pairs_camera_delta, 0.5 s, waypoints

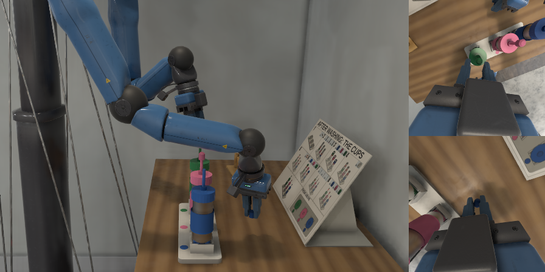R 133 209 1156, 8 85 51, 90 15 -40, 16. L -18 -10 1246, 23 97 12, -51 22 -83, 30. Base. Camera 586, 3 -96 -27

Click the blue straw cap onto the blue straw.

R: position x=-42 y=-81 z=-70 rotation rx=-1.1 ry=+13.9 rz=+5.0 grip=-8 | L: position x=+10 y=-27 z=+101 rotation rx=+2.8 ry=-0.5 rz=+0.5 grip=+40 | base forward=+0 left=+0 turn_left=+0.0
